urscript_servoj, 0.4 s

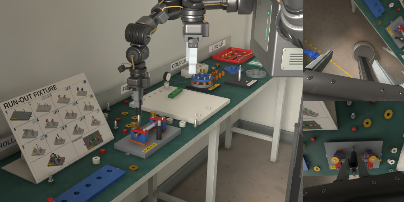R joints 87 12 -111 75 -69 3 -4, 574 -130 136, 0 0 -100, -37 -93 0, 21. L joints 144 47 -123 128 -76 33 164, 400 330 442, 0 0 -100, 0 -100 0, 110. Torso joints 887. Base. Camera 486 1482 781, 2 -93 -37, -100 -2 0
servoj([1.5262, 0.2021, -1.9320, 1.3107, -1.2031, 0.0511, -0.0691]) # right
rq_move(207) # right
servoj([2.5188, 0.8242, -2.1552, 2.2400, -1.3254, 0.5725, 2.8710]) # left
rq_move(0) # left
set_torso([0.887])
set_base([0.000, 0.000, 0.0000])

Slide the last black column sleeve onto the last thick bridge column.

servoj([1.5086, 0.1995, -1.9380, 1.2993, -1.1897, 0.0403, -0.0757]) # right
rq_move(255) # right
servoj([2.5190, 0.8239, -2.1547, 2.2409, -1.3251, 0.5725, 2.8722]) # left
set_base([0.000, 0.000, -0.0004])
